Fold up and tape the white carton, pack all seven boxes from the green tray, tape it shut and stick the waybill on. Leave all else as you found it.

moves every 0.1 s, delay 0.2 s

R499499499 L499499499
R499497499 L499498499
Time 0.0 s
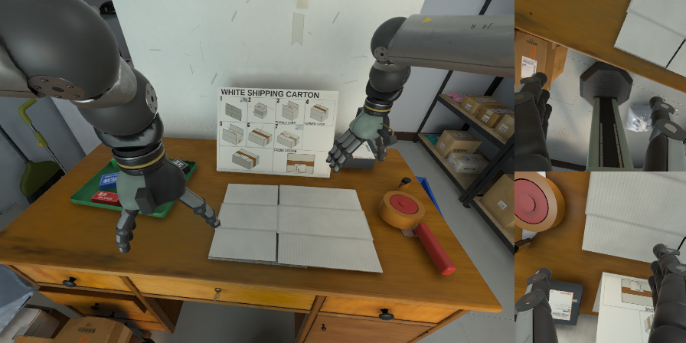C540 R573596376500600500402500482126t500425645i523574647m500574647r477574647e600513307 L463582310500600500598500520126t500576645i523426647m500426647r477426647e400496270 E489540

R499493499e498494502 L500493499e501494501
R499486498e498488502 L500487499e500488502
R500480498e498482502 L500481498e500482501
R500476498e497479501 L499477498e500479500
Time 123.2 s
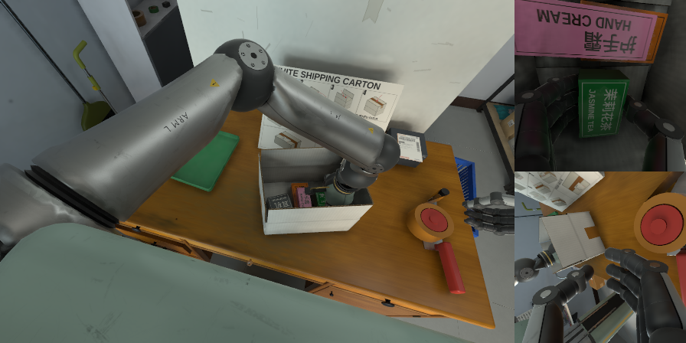C557 R629623301432564536557577470015t500482645i523515646m500515647r477515646e644551210 L555660329499598519496481598050t500534645i523466647m500466647r477466647e494550324 E515557

hold
hold
hold
Lt500488498i500507499m500507499r500507499
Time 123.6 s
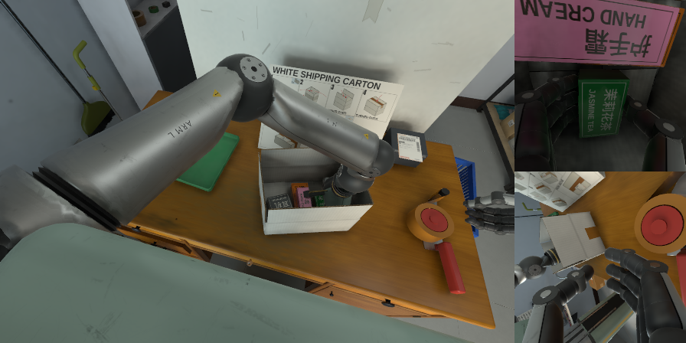C557 R629623301432564536557577470015t500482645i523515646m500515647r477515646e644551210 L555664329499598519496481598050t500534645i523466647m500466647r477466647e494555324 E515557

Lt500496500i500503500m500503500r500503500
Lt500501500i500499500m500499500r500499500
hold
Li500499500m500499500r500499500
Lt500500499i500499500m500499500r500499500
Lt500502500i500497500m500497500r500497500
Lt500506500i500495500m500495500r500495500
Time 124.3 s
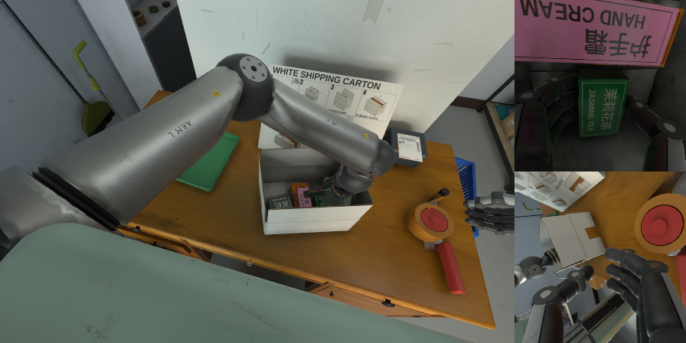C557 R629623301432564536557577470015t500482645i523515646m500515647r477515646e644551210 L555664329499598519496481598054t500537645i523464647m500464647r477464647e494555324 E515557

Lt500506500
Lt500504500i500498500m500498500r500498500
L498498499
L498488499
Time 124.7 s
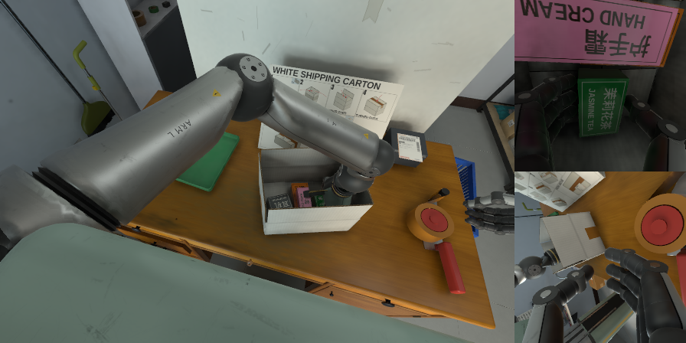C557 R629623301432564536557577470015t500482645i523515646m500515647r477515646e644551210 L555664329499598519496481598062t500540645i523461647m500461647r477461647e494555324 E515557

L499475500t500502501i500498500m500498500r500498500
L498457501t500504501i500496500m500496500r500496500
L493442502499499500500t500504500
L485433506e481448507
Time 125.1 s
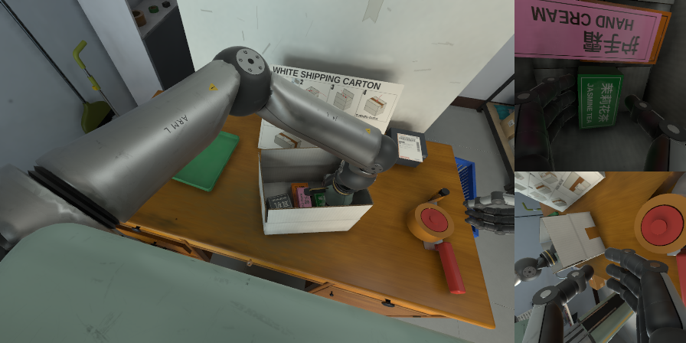C557 R629623301432564536557577470015t500482645i523515646m500515647r477515646e644551210 L555659329499598519496481598064t500542645i523460647m500460647r477460647e493552325 E515557

L474432511498499500500e474435504
L459438517497499501500e460440506
L446449522497499501500e449449506
L437466527497499500500e440463507
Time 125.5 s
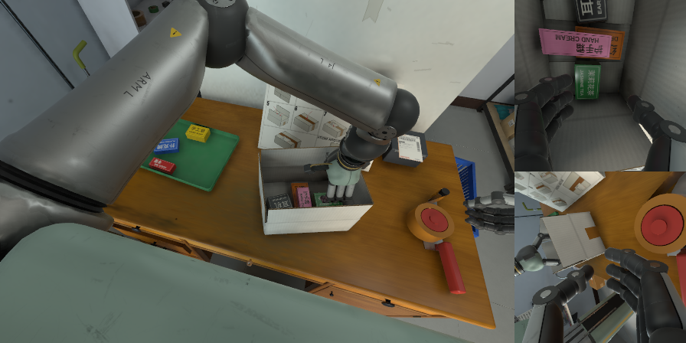C557 R629623301432564536557577470015t500482645i523515646m500515647r477515646e644551210 L550632331500598518495482598071t500545645i523456647m500456647r477457647e484530328 E515557

L430479530497498500500e434478508
L427491530e433492507
L427496531498499500500e434499503
L428499531498499500500e434506500
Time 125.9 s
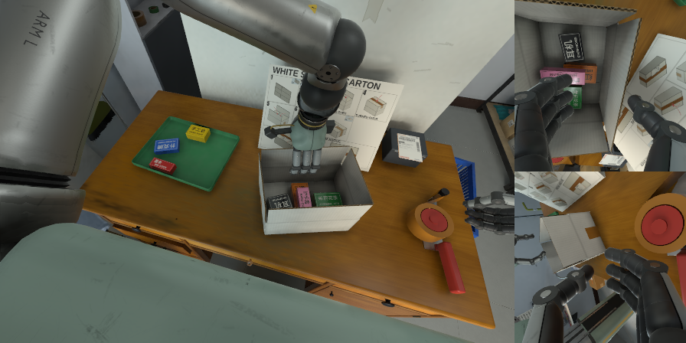C557 R629623301432564536557577470015t500482645i523515646m500515647r477515646e644551210 L524616342499599514493486599071t500546645i523456647m500456647r477456647e457514332 E515557

L428499530498499500500
L427500530498499501500
L427499530498499501500
L428499530498498500500e454506484
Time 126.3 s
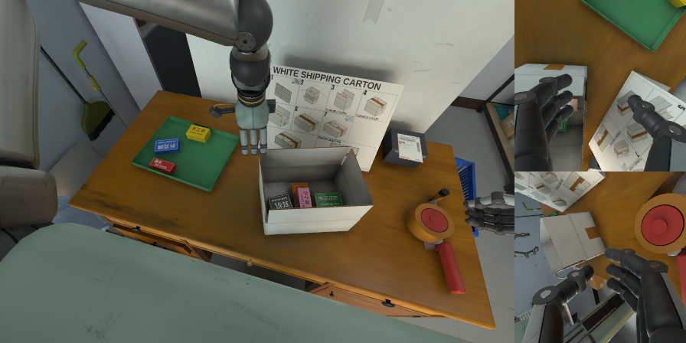C557 R629623301432564536557577470015t500482645i523515646m500515647r477515646e644551210 L489615357500599510491490599071t500546645i523456647m500456647r477456647e421516330 E515557

L428500531498498500500e460506483
L429500531498499500500e468507485
L428503530498499501500e473510488
L430510530498499501500e479516493
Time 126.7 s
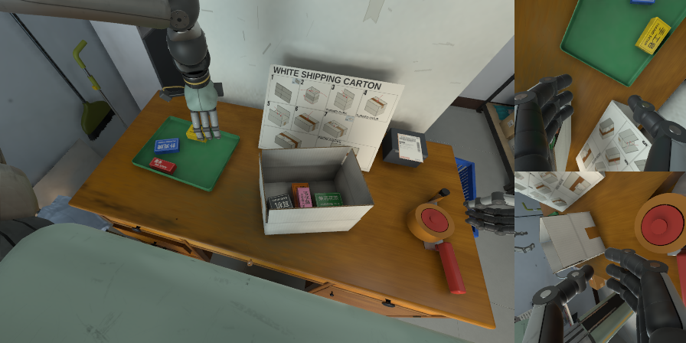C557 R630622301432564536557577470015t500482645i523515646m500515647r477515646e645551210 L459615371500600507489493599071t500546645i523456647m500456647r477456647e402518322 E515557

L432520529498499500500e485523498
L439534526498499500500e490532503
L448547521499499500500e498536509
L464556515499499500500e502539510
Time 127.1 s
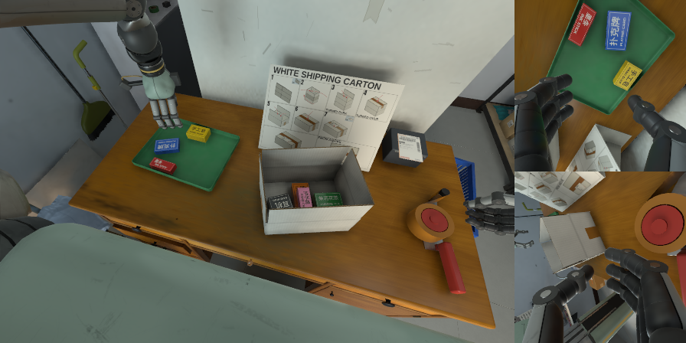C557 R630622301432564536557577470015t500482645i523515646m500515647r477515646e645551210 L429621384500600503488497599071t500546645i523456647m500456647r477456647e394528321 E515557

L479557509499499500500e508539512
L491547503e510530510
L498532501e507522506
L501515500e503513503
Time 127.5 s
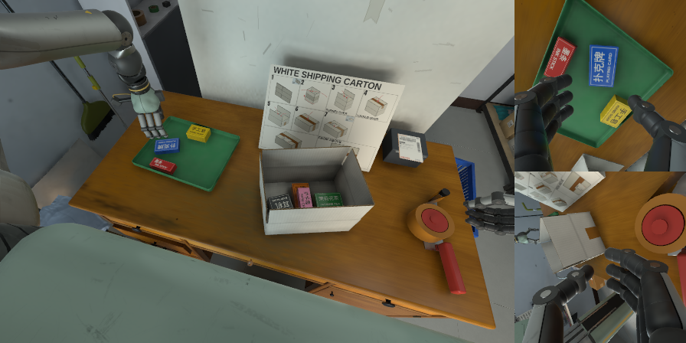C557 R630623301432564536557577470015t500482645i523515646m500515647r477515646e645551210 L415642389501600500487500599071t500546645i523456647m500456647r477456647e396541324 E515557

L500505498e501507501
L500499499500499500500
hold
L500500499500500500500
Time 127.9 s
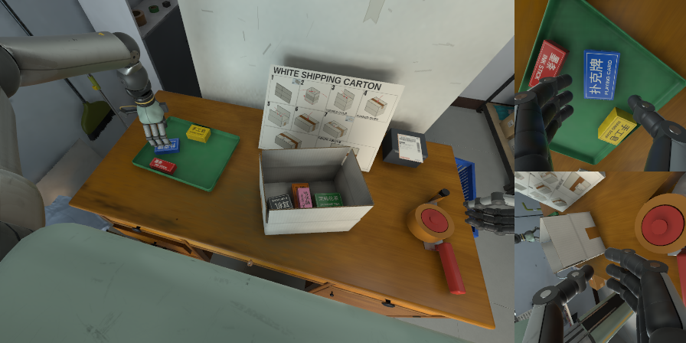C557 R630623301432564536557577470015t500482645i523515646m500515647r477515646e645551210 L414652390500600500487500599071t500546645i523456647m500456647r477456647e396547325 E515557

L500501499
L500509499
L500519499
L499526498
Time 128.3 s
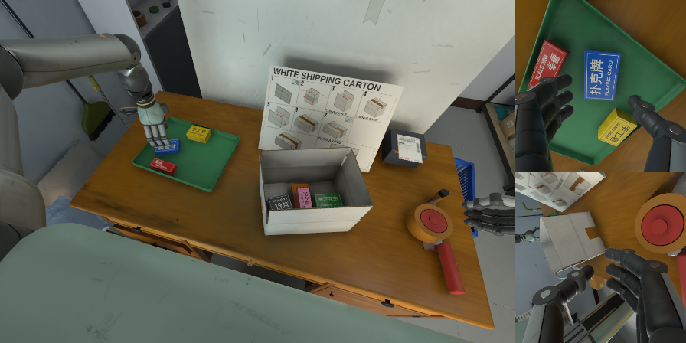C557 R630624301432564536557577470015t500482645i523515646m500515647r477515646e645551210 L414652390500600500486500599071t500546645i523456647m500456647r477456647e397548325 E515557

L499527499
L500525499
L500521499t500498500i500501500m500501500r500502500
L500512499t500495500i500505500m500505500r500505500
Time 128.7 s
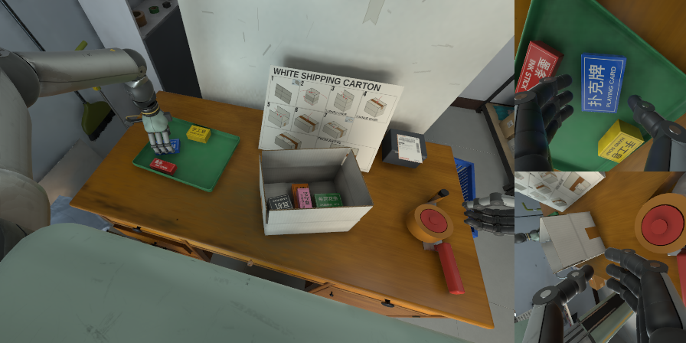C557 R630624301432564536557577470015t500482645i523515646m500515647r477515646e645551210 L414664390500600500486500599071t500546645i523456647m500456647r477456647e400555327 E515557

Lt500491500i500508500m500508500r500508500
Lt500489500i500511500m500511500r500511500
Lt500493500i500507500m500507500r500506500
Li500502500m500502500r500502500
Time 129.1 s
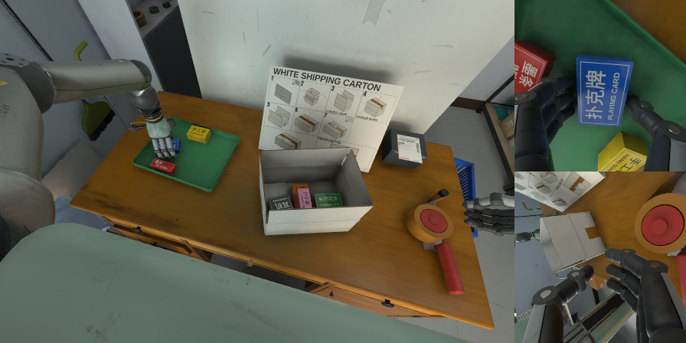C557 R630624301432564536557577470015t500482645i523515646m500515647r477515646e645551210 L415668390500600500486500599065t500542645i523459647m500459647r477460647e401557328 E515557

Lt500490498i500504499m500504499r500505499
Lt500484497i500507499m500507499r500508499
L499499499i500508499m500508499r500509499
L498489499t500483496i500510498m500510498r500511498
L498475499501502500500
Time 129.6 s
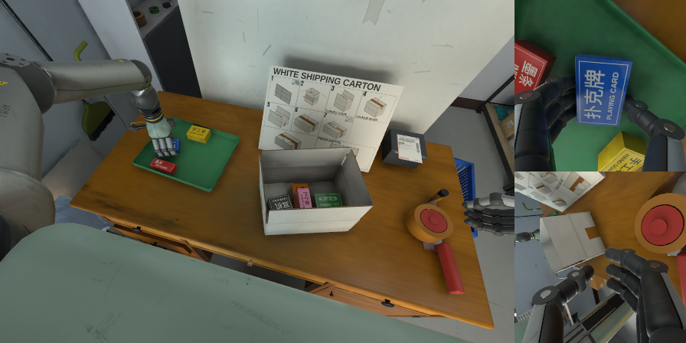C557 R630624301432564536557577470015t500482645i523515646m500515647r477515646e645551210 L415668390500600500486500599053t500536645i523464647m500464647r477465647e401557327 E515557

L500455500501511500500r500511498
L501440498500522500500i500509499
L504431497500532500500e493461494
L509429494500539500500e495459493
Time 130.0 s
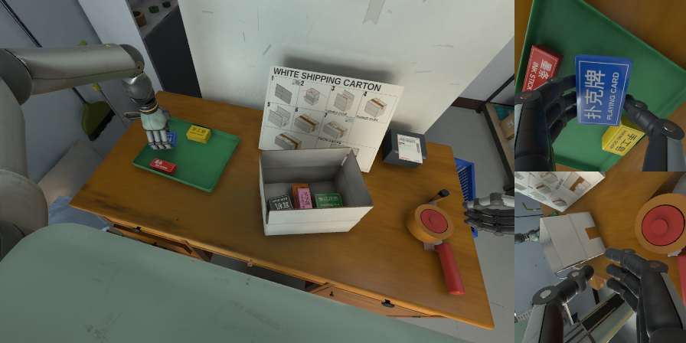C557 R630624301432564536557577470015t500482645i523515646m500515647r477515646e645551210 L415655390500600501498499600052t500536645i523465646m500465646r477465646e398551325 E515557

L519430488499543500500
L530436480499544500500
L542448473499544500500
L551462468500543500500
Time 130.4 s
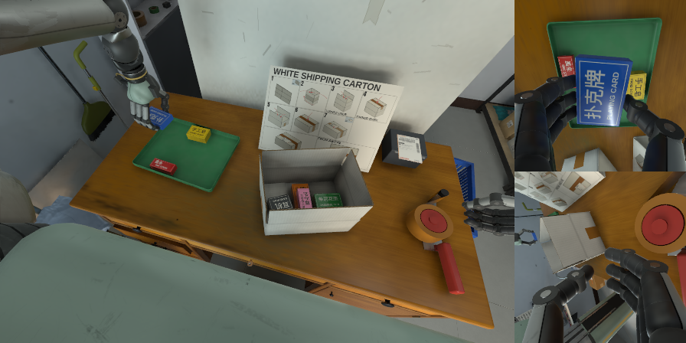C557 R630624301432564536557577470015t500482645i523515646m500515647r477515646e645551210 L421625386500600501553499585052t500536645i523465647m500465646r477465646e393534321 E515557

L559475465500543500500e514476502
L562486462499543500500e522474506
L563494460499543500500e526479510
L563498460499543500500e529485513
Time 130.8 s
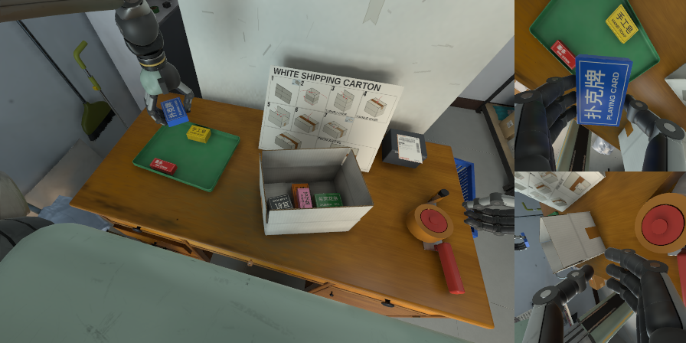C557 R630623301432564536557577470015t500482645i523515646m500515647r477515646e645551210 L447610371500600501596500528052t500536645i523465647m500465646r477465646e397520320 E515557

L563500460499543499500e535488515
L563500461499543499500e539488515
L563500460499543499500
L563499460499543499500
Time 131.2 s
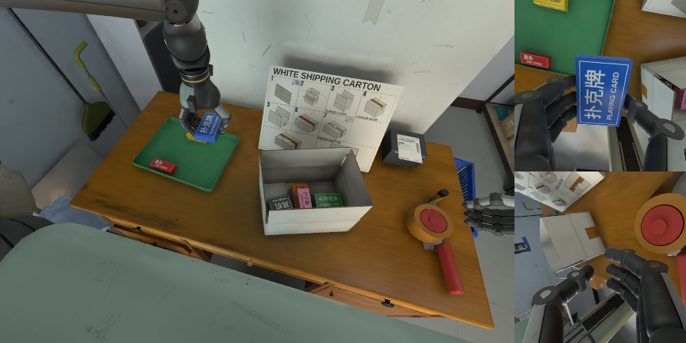C557 R630624301432564536557577470015t500482645i523515646m500515647r477515646e645551210 L475610354500600500593500464052t500536645i523465647m500465646r477465646e411514325 E515557

L563499461500543499500
L562501461500543499500e559489507
L559510462499542499500
L552522467499540499500
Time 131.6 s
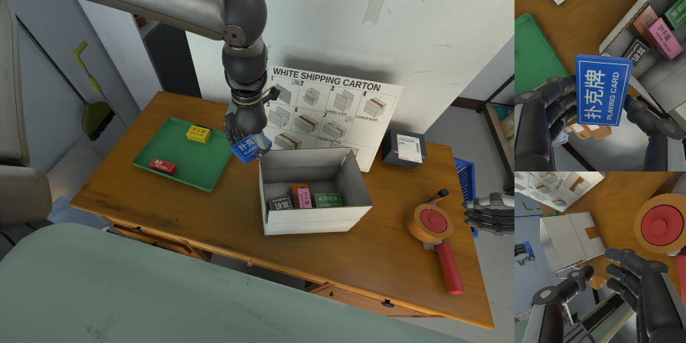C557 R630624301432564536557577470015t500482645i523515646m500515647r477515646e644551210 L499610339500600500559500419052t500536645i523465647m500465646r477465646e427511329 E515557

L534545478500532499500
L515564490500521499500
L502568497500510499500
L497562499e512547512
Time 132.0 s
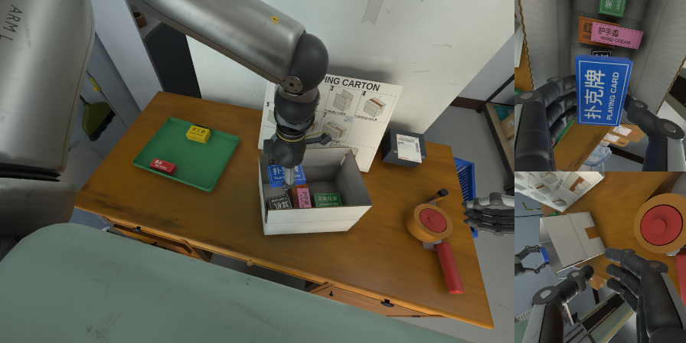C557 R629624301432564536557577470015t500482645i523515646m500515647r477515646e644551210 L518625328499600500509500400052t500536645i523465647m500465646r477465646e451514332 E515557

L492547499500499499500e503537509
L489533499
L491524500
L495522499
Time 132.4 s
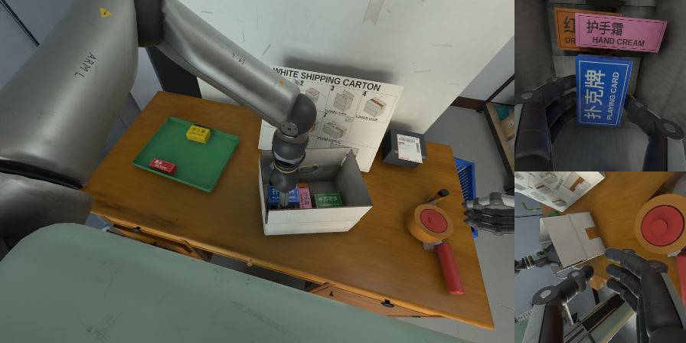C557 R629624301432564536557577470015t500482645i523515646m500515647r477515646e644551210 L517650327499600499504499400052t500536645i523465647m500465646r477465646e458534337 E515557

L498520500
L499518500
L499510499
L499502499
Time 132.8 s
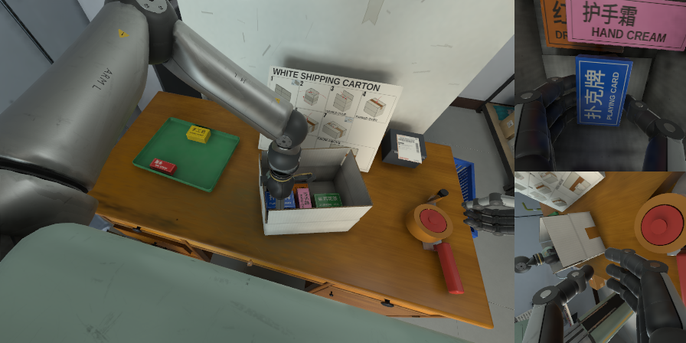C557 R629624301432564536557577470015t500482645i523515646m500515647r477515646e644551210 L516659327500600500504500400052t500536645i523465647m500465646r477465646e459539338 E515557

hold
hold
L499500500t500487497i500507499m500507499r500508499
Lt500496500i500502500m500502500r500503500
Lt500501500i500499500m500499500r500499500
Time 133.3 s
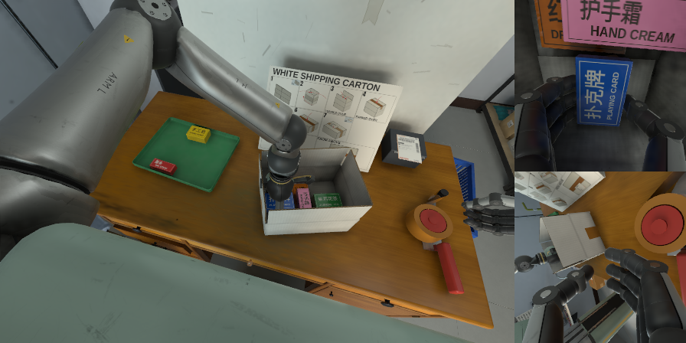C557 R629624301432564536557577470015t500482645i523515646m500515647r477515646e644551210 L516661327500600500505500400052t500536645i523465647m500465646r477465646e460541338 E515557

hold
Li500499500m500499500r500499500
Lt500500499i500499500m500499500r500499500
Lt500502500i500497500m500497500r500497500
Lt500506500i500494500m500494500r500494500
Lt500507500i500495500m500495500r500495500
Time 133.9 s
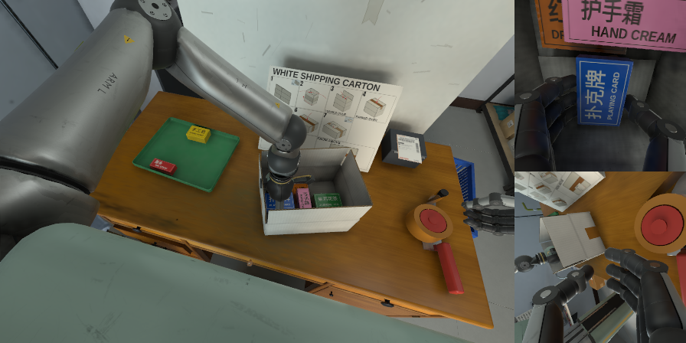C557 R629624301432564536557577470015t500482645i523515646m500515647r477515646e644551210 L516661327500600500505500400057t500538645i523464647m500464646r477464647e460541338 E515557

Lt500504500
hold
hold
L499497499
L499487499
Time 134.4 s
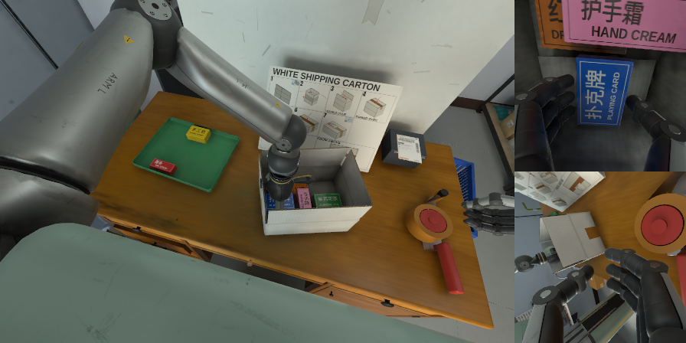C557 R629624301432564536557577470015t500482645i523515646m500515647r477515646e644551210 L516661327500600500505500400067t500543645i523459647m500459646r477459647e460541338 E515557

L498473500t500501500i500498500m500498500r500498500
L498453500t500505500i500495500m500495500r500495500
L498437500t500508500i500491500m500491500r500491500
L496426502t500511500i500489500m500489500r500489500
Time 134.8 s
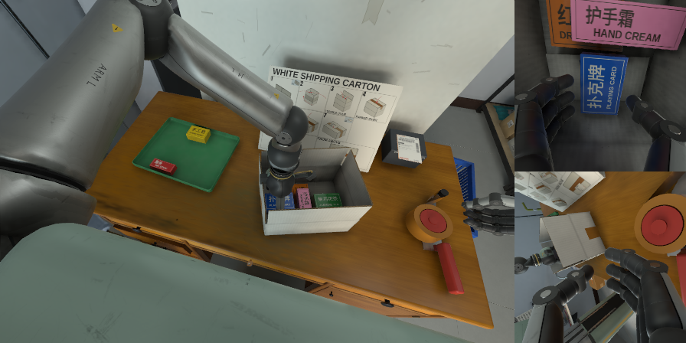C557 R629624301432564536557577470015t500482645i523515646m500515647r477515646e644551210 L516649327500600500505500400069t500544645i523457647m500457646r477457647e456533337 E515557

L490426508500499500500t500510500i500490500m500490500r500490500
L474444526500491500500
L456466545500482501500e454482491
L445486556499478501500e453495493
